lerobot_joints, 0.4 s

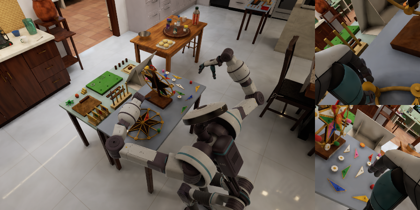R joints -8 71 90 117 91 -99 8, 443 -626 1090, 0 0 -100, 100 0 0, 119, tips 21 -14 152, 30 130 154, 6 130 155. L joints 123 22 -87 93 56 -66 52, 840 -121 851, 4 -2 -100, -91 42 -4, 17, tips 21 -37 153, 33 -75 154, 8 -75 154. Torso joints 274. Base. Camera -61 690 2085, 44 -54 -71, -79 -62 -2
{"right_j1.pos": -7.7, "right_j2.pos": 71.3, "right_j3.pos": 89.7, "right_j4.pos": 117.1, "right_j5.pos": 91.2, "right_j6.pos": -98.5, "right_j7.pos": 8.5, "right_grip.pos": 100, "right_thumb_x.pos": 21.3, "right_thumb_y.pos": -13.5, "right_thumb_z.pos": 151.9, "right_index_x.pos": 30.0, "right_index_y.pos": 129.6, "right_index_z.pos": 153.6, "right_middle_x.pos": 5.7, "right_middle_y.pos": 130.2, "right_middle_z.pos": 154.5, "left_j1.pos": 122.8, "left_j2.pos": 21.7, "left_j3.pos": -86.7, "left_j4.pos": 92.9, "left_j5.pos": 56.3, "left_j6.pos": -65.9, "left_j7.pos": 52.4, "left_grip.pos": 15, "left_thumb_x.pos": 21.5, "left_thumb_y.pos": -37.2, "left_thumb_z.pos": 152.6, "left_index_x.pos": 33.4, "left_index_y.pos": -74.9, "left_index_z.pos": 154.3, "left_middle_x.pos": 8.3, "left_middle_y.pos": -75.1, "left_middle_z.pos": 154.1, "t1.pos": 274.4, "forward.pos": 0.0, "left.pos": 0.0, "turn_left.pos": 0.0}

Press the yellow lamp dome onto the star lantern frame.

{"right_j1.pos": -7.7, "right_j2.pos": 71.3, "right_j3.pos": 89.7, "right_j4.pos": 117.1, "right_j5.pos": 91.2, "right_j6.pos": -98.5, "right_j7.pos": 8.4, "right_grip.pos": 100, "right_thumb_x.pos": 21.2, "right_thumb_y.pos": -13.5, "right_thumb_z.pos": 151.9, "right_index_x.pos": 30.0, "right_index_y.pos": 129.5, "right_index_z.pos": 153.6, "right_middle_x.pos": 5.7, "right_middle_y.pos": 130.2, "right_middle_z.pos": 154.5, "left_j1.pos": 122.7, "left_j2.pos": 21.6, "left_j3.pos": -86.9, "left_j4.pos": 93.1, "left_j5.pos": 55.6, "left_j6.pos": -65.8, "left_j7.pos": 52.7, "left_grip.pos": 2, "left_thumb_x.pos": 22.9, "left_thumb_y.pos": -63.1, "left_thumb_z.pos": 143.6, "left_index_x.pos": 31.1, "left_index_y.pos": -61.1, "left_index_z.pos": 149.6, "left_middle_x.pos": 7.8, "left_middle_y.pos": -62.6, "left_middle_z.pos": 148.3, "t1.pos": 274.4, "forward.pos": -0.1, "left.pos": 0.1, "turn_left.pos": 0.0}
